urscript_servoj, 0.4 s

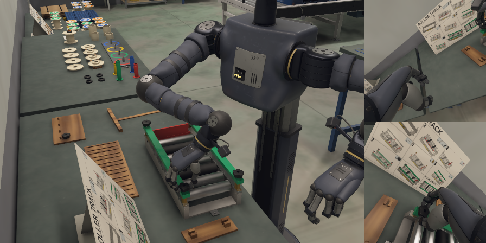R joints 72 -1 -91 93 39 -110 116, 481 69 117, 0 -2 -100, 88 -48 1, 27, tips 15 26 124, 24 68 125, 6 68 125, -10 43 56, -22 42 51. L joints 93 104 -91 117 91 -54 -2, 416 460 232, 0 0 -100, -97 25 0, 33, tips 15 -23 124, 23 -70 125, 6 -71 125, -10 -41 66, -21 -40 60. Torso joints 772. Base. Camera 1078 721 830, -59 -65 -49, -73 68 -2
servoj([1.2512, -0.0141, -1.5941, 1.6166, 0.6807, -1.9162, 2.0274]) # right
rq_move(182) # right
set_thumb([0.015, 0.026, 0.124]) # right
set_index([0.024, 0.068, 0.125]) # right
set_middle([0.006, 0.068, 0.125]) # right
set_ring([-0.010, 0.043, 0.056]) # right
set_little([-0.022, 0.042, 0.051]) # right
servoj([1.6173, 1.8098, -1.5940, 2.0365, 1.5890, -0.9466, -0.0327]) # left
rq_move(168) # left
set_thumb([0.015, -0.023, 0.124]) # left
set_index([0.023, -0.070, 0.125]) # left
set_middle([0.006, -0.071, 0.125]) # left
set_ring([-0.010, -0.041, 0.066]) # left
set_little([-0.021, -0.040, 0.060]) # left
set_torso([0.772])
set_base([0.000, 0.000, 0.0000])

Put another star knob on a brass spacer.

servoj([1.2506, -0.0151, -1.5947, 1.6160, 0.6821, -1.9183, 2.0262]) # right
rq_move(157) # right
set_thumb([0.015, 0.020, 0.124]) # right
set_index([0.024, 0.073, 0.126]) # right
set_middle([0.006, 0.074, 0.125]) # right
set_little([-0.021, 0.041, 0.051]) # right
set_thumb([0.015, -0.024, 0.124]) # left
set_ring([-0.010, -0.041, 0.065]) # left
set_little([-0.021, -0.040, 0.059]) # left
set_base([0.000, 0.000, 0.0003])
